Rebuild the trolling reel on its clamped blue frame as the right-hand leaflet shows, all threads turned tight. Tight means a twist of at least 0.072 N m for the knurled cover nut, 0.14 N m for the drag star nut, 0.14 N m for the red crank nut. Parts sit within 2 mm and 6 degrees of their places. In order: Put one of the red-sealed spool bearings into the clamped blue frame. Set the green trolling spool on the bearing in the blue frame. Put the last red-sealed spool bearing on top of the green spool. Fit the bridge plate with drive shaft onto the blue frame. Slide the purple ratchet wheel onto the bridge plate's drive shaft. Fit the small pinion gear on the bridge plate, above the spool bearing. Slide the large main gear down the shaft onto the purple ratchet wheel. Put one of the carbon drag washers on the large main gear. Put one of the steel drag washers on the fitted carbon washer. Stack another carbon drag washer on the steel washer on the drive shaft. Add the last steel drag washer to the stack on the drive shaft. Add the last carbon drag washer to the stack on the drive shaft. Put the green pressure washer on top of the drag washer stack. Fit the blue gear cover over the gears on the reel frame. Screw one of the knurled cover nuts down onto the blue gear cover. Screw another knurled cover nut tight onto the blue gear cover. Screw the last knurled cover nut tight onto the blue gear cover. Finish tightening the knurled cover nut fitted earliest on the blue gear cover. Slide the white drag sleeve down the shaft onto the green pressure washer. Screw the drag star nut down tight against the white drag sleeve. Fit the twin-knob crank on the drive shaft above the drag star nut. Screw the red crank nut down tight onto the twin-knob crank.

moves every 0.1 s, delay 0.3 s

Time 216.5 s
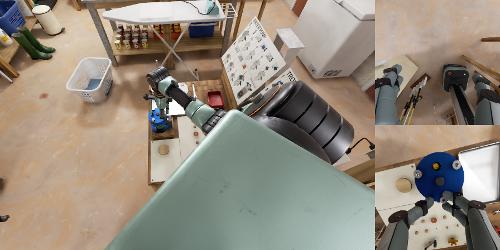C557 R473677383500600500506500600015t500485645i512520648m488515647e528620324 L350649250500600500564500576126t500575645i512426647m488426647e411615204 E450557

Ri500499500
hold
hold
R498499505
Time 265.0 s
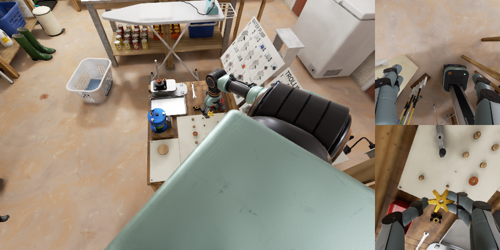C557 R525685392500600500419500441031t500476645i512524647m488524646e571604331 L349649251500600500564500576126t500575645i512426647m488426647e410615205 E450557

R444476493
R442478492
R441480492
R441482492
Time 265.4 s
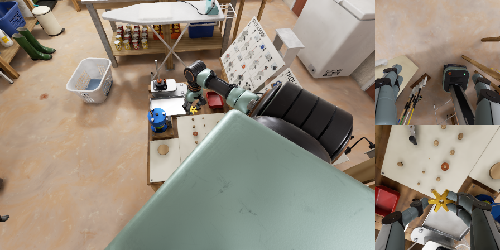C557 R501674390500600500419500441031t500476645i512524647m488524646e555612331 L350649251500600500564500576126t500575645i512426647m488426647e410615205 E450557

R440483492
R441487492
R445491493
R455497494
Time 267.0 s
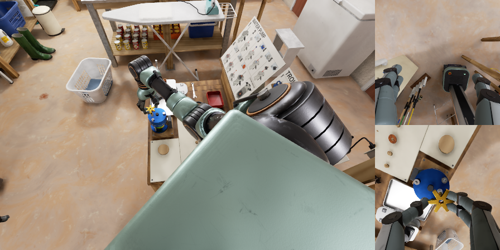C557 R456668385499600500419499441031t500476645i512524647m488524646e512614327 L350649250500600500564500576126t500575645i512426647m488426647e410615205 E450557

R500504499
R501504499
R501504499
R501504499
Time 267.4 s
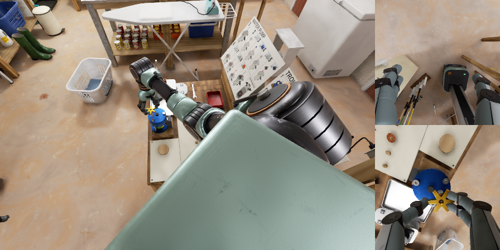C557 R456670385499600499419499441031t500476645i512524647m488524646e512614327 L350649250500600500564500576126t500575645i512426647m488426647e410615205 E450557

R501504499
R501504499
R501504499
R501504499
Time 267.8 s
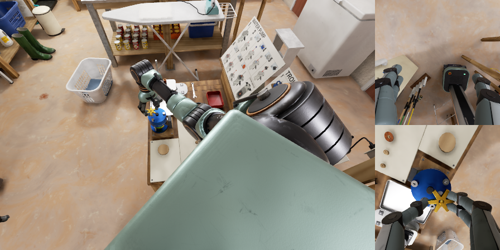C557 R456672385499600499419499441031t500476645i512524647m488524646e511615327 L350649250500600500564500576126t500575645i512426647m488426647e410615205 E450557

R501503499
hold
R502500499
hold
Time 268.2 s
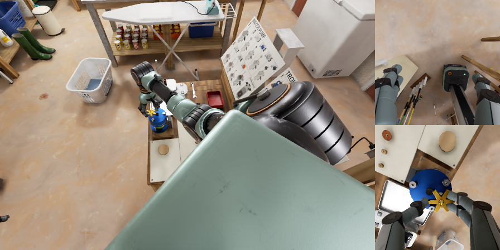C557 R456674385499600499419499441031t500476645i512524647m488524646e511615326 L350649250500600500564500576126t500575645i512426647m488426647e410615205 E450557

hold
R500499498t500508498i500494498m500494498
R499498496t500501500i500499500m500499500
R498499491t500499500i500502500m500502500
R498499486500500499500t500498499i500503500m500503500
R495499480t500498499i500505500m500505500
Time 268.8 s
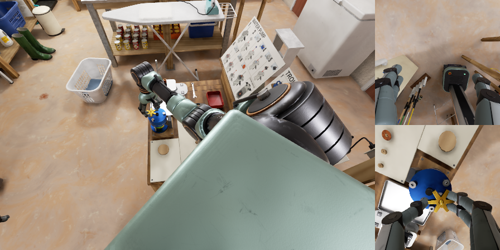C557 R456674385499600500419499441033t500474646i512524646m488524646e511615326 L350649250500600500564500576126t500575645i512426647m488426647e410615205 E450557

R492499476t500495499i500508500m500511500
R488499471t500488499i500515500m500522500
R486497475t500479499i500521500m500524500
R483498478t500475498i500523500m500522500
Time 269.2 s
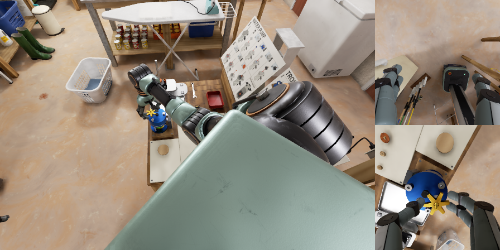C557 R454675378500600499419500441044t500467646i512529647m488528646e511617321 L350649250500600500564500576126t500575645i512426647m488426647e410615203 E450557

R481499482t500477498
R478500490t500484498
R476500497
R477498508t500499500
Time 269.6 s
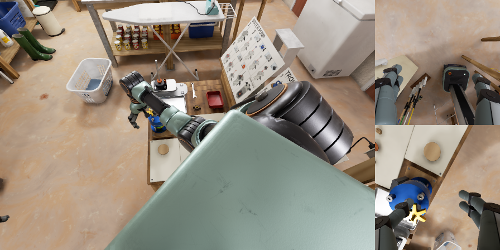C557 R447674370500600500419500441098t500439644i512553647m488554647e506619317 L350649251500600500564500576126t500575645i512426647m488426647e410615205 E450557

R479497519t500506502
R488498529t500506501
R500500532t500502500
R513500527t500501500
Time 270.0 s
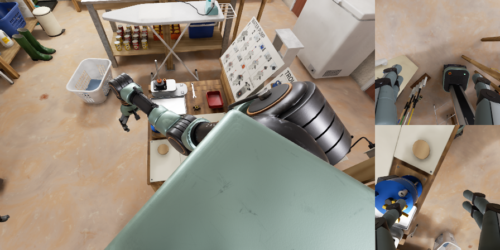C557 R436674373500600499418500442100t500438645i512556647m488556646e497613320 L350649251500600500564500576126t500575645i512426647m488426647e410615206 E450557

R522499518
R528498507t500500501
R528498496t500500501
R524499486
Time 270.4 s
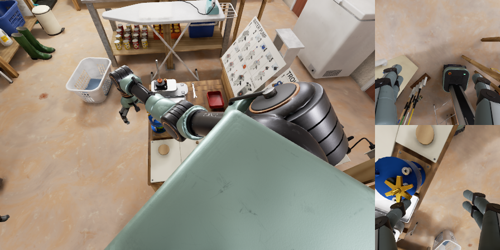C557 R441675381500600499419500441097t500442645i512556647m488556646e498609324 L350649250500600500564500576126t500575645i512426647m488426647e411615204 E450557

R516499480
R505500476t500501500
R496500475
R487499478t500502500
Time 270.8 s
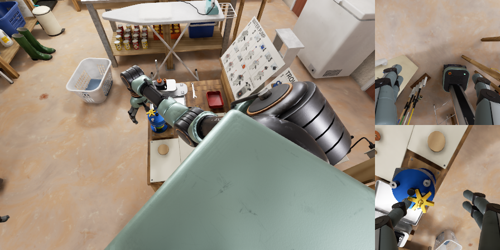C557 R449674377500600500419500441097t500441646i512556647m488556646e507616322 L350649250500600500564500577126t500575645i512426647m488426647e410615205 E450557

R480499485t500503500
R476498495
R476498505
R481499515t500503500
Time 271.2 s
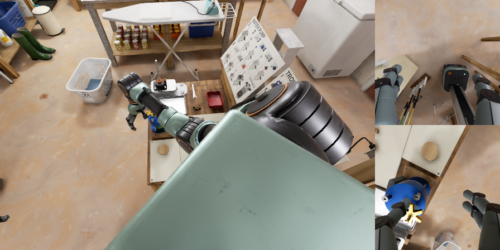C557 R445674369500600500419500441098t500441645i512556647m488556646e504618316 L350649251500600500564500576126t500575645i512426647m488426647e410615205 E450557

R489499522
R501499525
R511498524
R520499517t500498500
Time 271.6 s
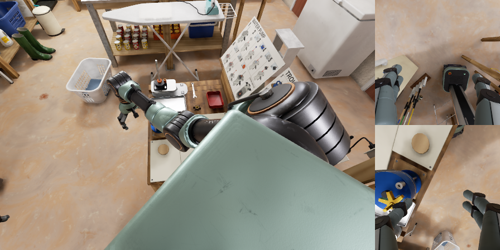C557 R437675374500600499419500441094t500445646i512556647m488556646e496611321 L350649251500600500564500576126t500575645i512426647m488426647e411615205 E450557

R524499509
R526500498t500496500
R524499489
R518499480t500496499
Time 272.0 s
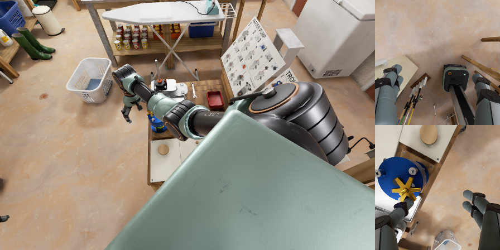C557 R443674382500600500419500441093t500446646i512556647m488556646e500610325 L350649250500600500564500576126t500575645i512426647m488426647e411615204 E450557

R509499475
R498499474
R488499477t500501500
R479499484
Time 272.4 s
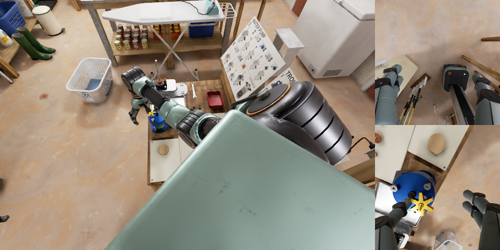C557 R450674375500600500419500441098t500441645i512556647m488556646e508618320 L350649250500600500564500576126t500575645i512426647m488426647e410615204 E450557

R476499493t500503501
R476498505t500504501
R480499513
R489498521t500503501
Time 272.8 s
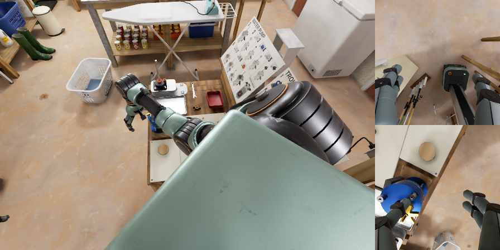C557 R443674369500600500419500441099t500440645i512556647m488556646e502617316 L350649251500600500564500576126t500575645i512426647m488426647e410615205 E450557

R498498524
R508499523
R514499517
R512499509t500498499
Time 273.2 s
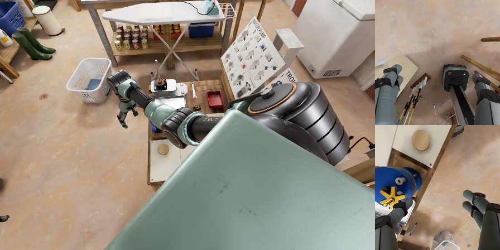C557 R437674378500600499419500441093t500446646i512556647m488556646e496609323 L350649251500600500564500576126t500575645i512426647m488426647e411615205 E450557

Rt500497499
Rt500496499
R502499499
Rt500496499
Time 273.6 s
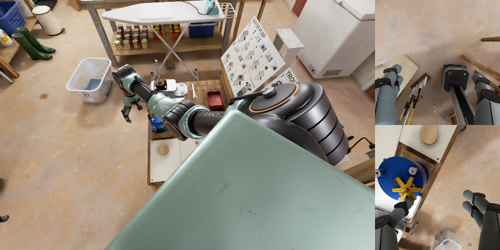C557 R440674381500600499419499441093t500446646i512556647m488556646e497608325 L350649250500600500564500576126t500575645i512426647m488426647e410615204 E450557

hold
hold
Rt500497500
hold
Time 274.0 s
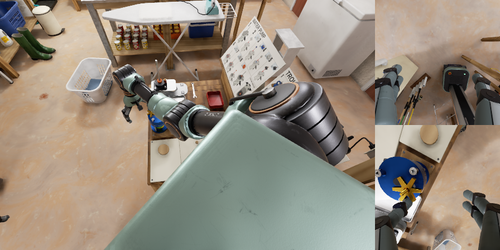C557 R441674381500600500419500441095t500443645i512556647m488556646e498609325 L350649250500600500564500576126t500575645i512426647m488426647e411615205 E450557

R503499499t500498500
R505499499
R507499500
R508499500t500499500
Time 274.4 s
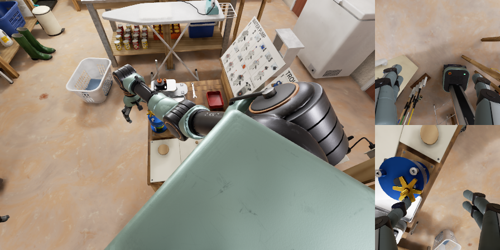C557 R441674381500600500419500441097t500442645i512556647m488556646e498609325 L350649250500600500564500576126t500575645i512426647m488426647e411615205 E450557

R508499500
R507499499t500499500
R507498499t500500501
R507499498t500501500
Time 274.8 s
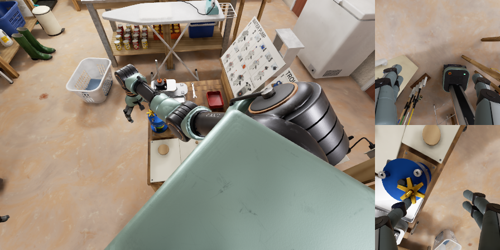C557 R443675381500600500419500441097t500442645i512556647m488556646e500610325 L350649250500600500564500576126t500575645i512426647m488426647e410615204 E450557

R507499497
R507499497
R507499496t500499500
R506499496
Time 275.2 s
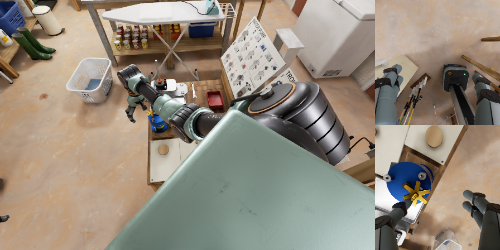C557 R445674381500600500419500441095t500443646i512556647m488556646e502612324 L350649250500600500564500576126t500575645i512426647m488426647e411615204 E450557

R506499495
R505498495
R505499494
R504499494
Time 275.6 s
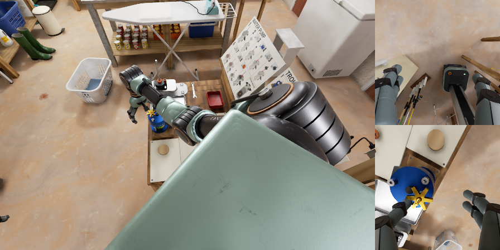C557 R447674380500600500419500441096t500442646i512556647m488556646e504614323 L350649250500600500564500576126t500575645i512426647m488426647e410615204 E450557

R504499494
R503499494t500501500
R503499493
R502499492
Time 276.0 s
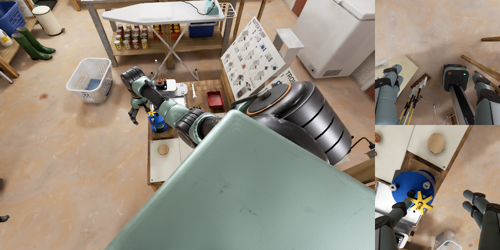C557 R449674378500600500419500441097t500442646i512556647m488556646e506616322 L350649250500600500564500576126t500575645i512426647m488426647e410615204 E450557

R502499492t500502500
R501499491t500503500
R501499490500501500500t500504500
R500499489
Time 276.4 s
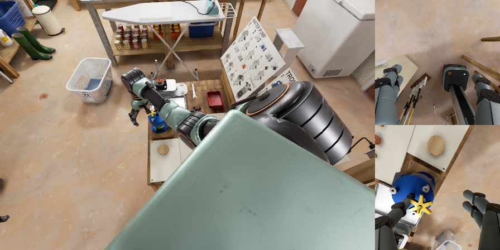C557 R449674376500600500420500440098t500440645i512556647m488556646e507617320 L350649250500600500564500576126t500575645i512426647m488426647e410615204 E450557

R498499490t500507501
R495498492t500509501
R494498494t500509501
R493499494t500510501
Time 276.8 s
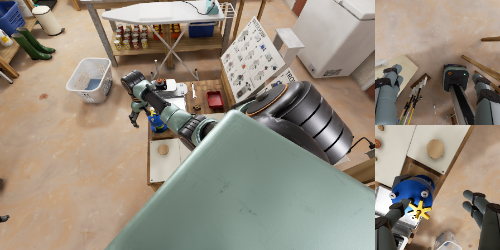C557 R449675373500600500419500441100t500439644i512556647m488556646e507618318 L350649250500600500564500576126t500575645i512426647m488426647e410615205 E450557

R493499495
R495499496t500502501
R495498495t500500501
R495498495
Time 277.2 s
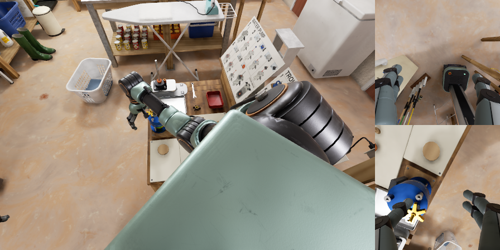C557 R448675371500600500419500441093t500445645i512556647m488556646e507619317 L350649251500600500564500576126t500575645i512426647m488426647e410615205 E450557

R494499496
R493499496
R492499496
R491499497t500509501
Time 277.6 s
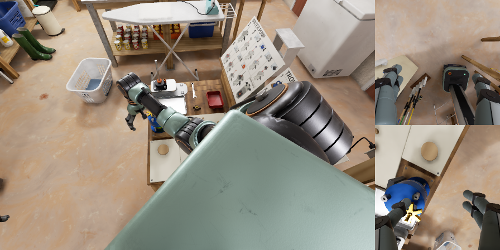C557 R446674370500600500419500441099t500440645i512556647m488556646e505618316 L350649250500600500564500576126t500575645i512426647m488426647e410615205 E450557

R490498497t500511501
R501499499500500500500t500513501
Rt500515501
Rt500514501
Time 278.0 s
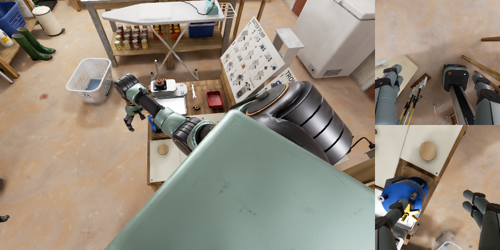C557 R444675370501600500419501442103t500436644i512556647m488556646e503618316 L349649251500600500564500576126t500575645i512426647m488426647e409615205 E450557

Rt500511501
hold
Rt500511501
R498498498
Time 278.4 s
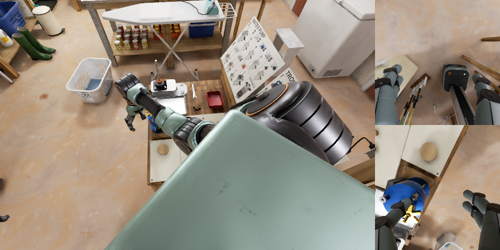C557 R446675370502600500418501442097t500442645i512556647m488556646e504618316 L350649251500600500564500576126t500575645i512426647m488426647e410615205 E450557

R501497499t500511501
R503494499
R504490498t500509501
R509489498500502501500
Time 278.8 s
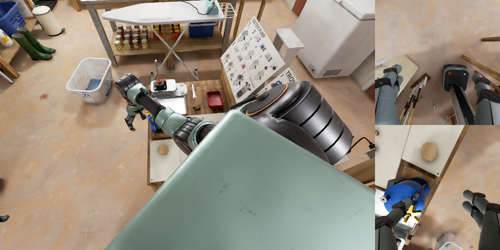C557 R447675370501600500419501442095t500444645i512556647m488556646e505618316 L350649250500600500564500576126t500575645i512426647m488426647e410615205 E450557

R521494498500505500500t500503501
R537502498500510500500t500494500
R551508497500516500500t500492499
R560511496500521500500t500493499
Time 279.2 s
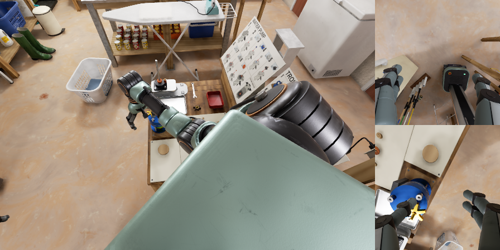C557 R451672370501600500417501445086t500452646i512556647m488556646e510620316 L350649251500600500564500576126t500575645i512426647m488426647e411615205 E450557

R562512496500524500500t500496499
R562514496500527500500
R561515496500529500500
R561515496500530500500t500499500
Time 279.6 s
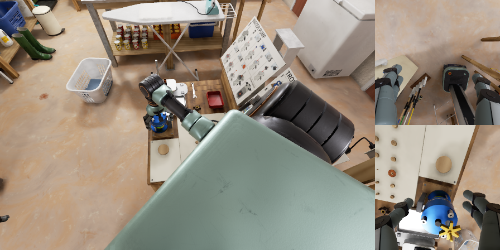C557 R474676368501600500405501470094t500444646i512556647m488556646e532625315 L350649250500600500564500576126t500575645i512426647m488426647e410615205 E450557

R561514496500531500500
R561515496500531500500
R560515496500530500500
R560515495500529500500
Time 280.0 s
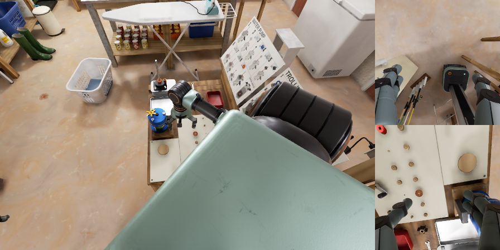C557 R499683367501600500401501513096t500443645i512556647m488556646e561619316 L350649251500600500564500576126t500575645i512426647m488426647e410615205 E450557

R559515495500527500500
R558516496500525500500
R557517496500522500500
R550516496500517500500
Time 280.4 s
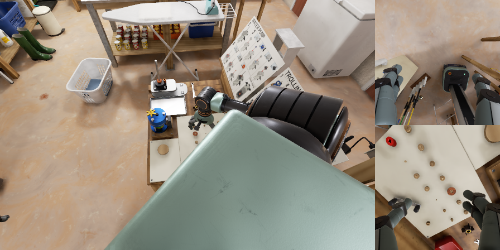C557 R524689365501600500415501552096t500443645i512556647m488556646e583603320 L349649251500600500564500576126t500575645i512426647m488426647e410615205 E450557

R538514496500512500500
R524510498501507500500
R511504498
R502500499500500500500
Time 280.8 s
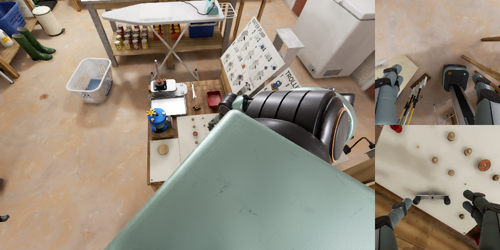C557 R544696364501600500431501573096t500443645i512556647m488556646e592591322 L349649251500600500564500576126t500575645i512426647m488426647e409615205 E450557

hold
hold
R500505500500499500500
R500511501500499501500
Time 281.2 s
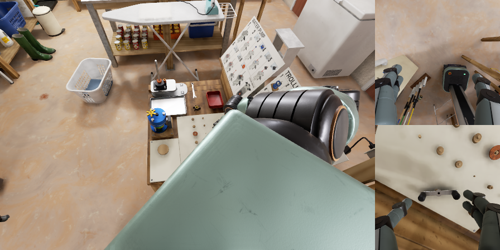C557 R547698364501600500433500574096t500443645i512556647m488556646e593590322 L349649251500600500564500576126t500575645i512426647m488426647e410615205 E450557

R500513500500499501500
R500511499
R500507499
R500503499
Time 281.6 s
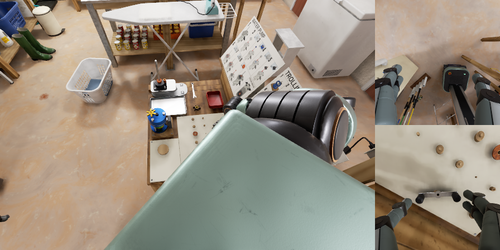C557 R547702365500600500432500573096t500443645i512556647m488556646e591595319 L349649251500600500564500576126t500575645i512426647m488426647e410615205 E450557

hold
hold
Rt500505500i500496500m500495500
Rt500512500i500488500m500488500
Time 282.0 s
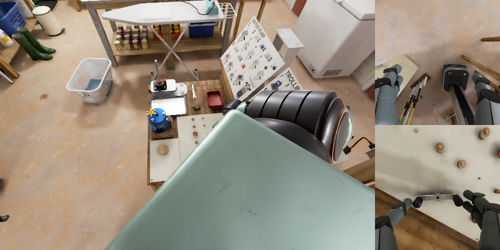C557 R547704364500600500432500573096t500443645i512556647m488556646e590598317 L349649251500600500564500576126t500575645i512426647m488426647e410615205 E450557

Rt500504500i500498500m500497500
Rt500507500i500495500m500495500
Rt500511500i500493500m500493500
Rt500512500i500491500m500491500
Rt500514499i500488500m500489500
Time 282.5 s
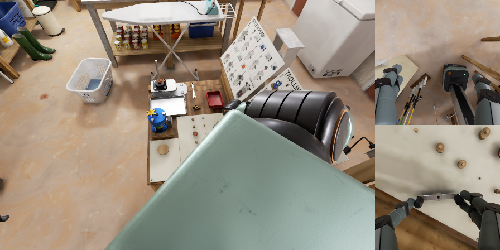C557 R547704364500600500432500573084t500449645i512551647m488550646e590598317 L349649251500600500564500576126t500575645i512426647m488426647e410615205 E450557

Ri500487500m500489500
Rt500514499
R499493499
R496485500500501500500i500487500
R485477502500503500500
R472472505500505500500
